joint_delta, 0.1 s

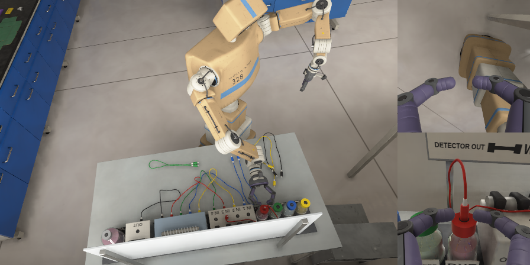R joints 67 25 -119 68 -55 -95 -81, 535 -452 140, 73 -68 -3, -68 -73 0, 23, tips 0 -20 130, 0 20 131. L joints 113 39 -126 111 -65 16 -98, 337 295 171, -13 -3 -99, 24 -97 0, 21, tips 0 19 130, 0 -19 131. Torso joints 570. Base. Camera 607 -859 1312, -41 38 -83, 77 64 -9

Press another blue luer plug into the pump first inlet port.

R454533611570461403469499t500500500i500500500 L500500500500500500500501t500500500i500500500 B500500500
